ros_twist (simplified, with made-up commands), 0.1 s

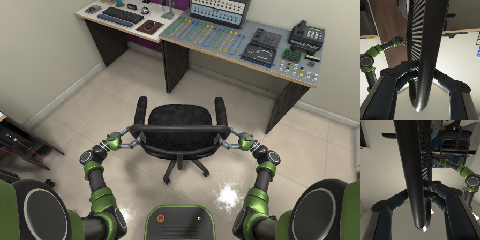R 474 -209 864, 19 98 3, -97 19 -15, 14, tips 0 -19 144, 12 13 146, -12 12 146. L 476 205 864, 19 -98 2, 97 19 15, 16, tips 0 24 145, 12 -9 146, -12 -8 146. Base. Head 0 57. Camera 102 -4 1599, 54 0 -84, 0 -100 0

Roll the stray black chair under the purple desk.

right_twist: {linear: {x: 0.000, y: 0.000, z: 0.000}, angular: {x: 0.00, y: 0.00, z: 0.00}}
right_gripper: {position: 0.000}
right_thumb: {thumb_x: 0.000, thumb_y: 0.000, thumb_z: 0.000}
right_index: {index_x: 0.000, index_y: 0.000, index_z: 0.000}
right_middle: {middle_x: 0.000, middle_y: 0.000, middle_z: 0.000}
left_twist: {linear: {x: 0.000, y: 0.000, z: 0.000}, angular: {x: 0.00, y: 0.00, z: 0.00}}
left_gripper: {position: 0.001}
left_thumb: {thumb_x: 0.000, thumb_y: 0.000, thumb_z: 0.000}
left_index: {index_x: 0.000, index_y: 0.000, index_z: 0.000}
left_middle: {middle_x: 0.000, middle_y: 0.000, middle_z: 0.000}
cmd_vel: {linear: {x: 0.284, y: 0.014}, angular: {z: 0.51}}
head: {pan: 0.00, tilt: 0.00}
